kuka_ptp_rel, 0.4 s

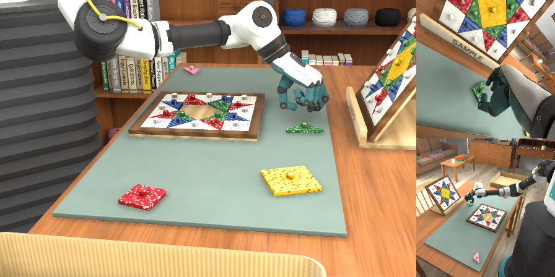R joints 11 37 77 11 -63 46, 463 -564 50, -1 1 -100, 68 -74 -1, 11, tips 17 29 107, 18 65 108, 6 43 74, -10 40 66, -21 39 59. Torso joints 361. Base. Camera -206 -1314 414, 46 80 -39, 86 -51 -3

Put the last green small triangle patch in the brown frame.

PTP_REL {A1 0.48, A2 0.29, A3 -1.45, A4 0.96, A5 1.66, A6 -1.96}
GRIP(11.0)
